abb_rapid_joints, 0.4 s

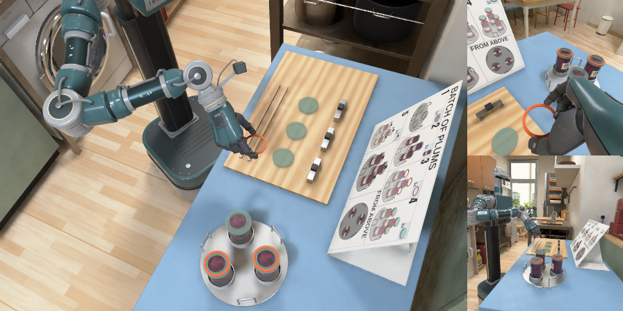R joints 66 45 -73 114 32 -79 114, 594 -82 150, 29 41 -86, 81 -59 -1, 38, tips 15 10 125, 15 83 126, 6 43 73, -10 40 65, -21 39 58. Torso joints 659. Camera 1069 -418 1052, -45 26 -85, 63 77 -10
MoveAbsJ [66.3,44.7,-73.0,114.1,31.7,-79.3,114.3], vmax, fine, tool0;
g_MoveTo 37.8;
Set_thumb [14.9,10.2,124.5];
Set_index [14.9,82.6,125.6];
Set_middle [6.5,43.4,72.7];
Set_ring [-10.0,40.0,64.7];
Set_little [-21.1,39.0,58.2];
Set_torso [658.8];

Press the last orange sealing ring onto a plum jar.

MoveAbsJ [67.4,48.0,-69.2,102.6,35.0,-75.5,109.5], vmax, fine, tool0;
g_MoveTo 36.9;
Set_thumb [15.0,10.5,124.5];
Set_index [14.9,82.3,125.6];
Set_middle [6.4,43.9,73.0];
Set_ring [-9.6,40.1,65.0];
Set_little [-20.6,39.0,58.5];
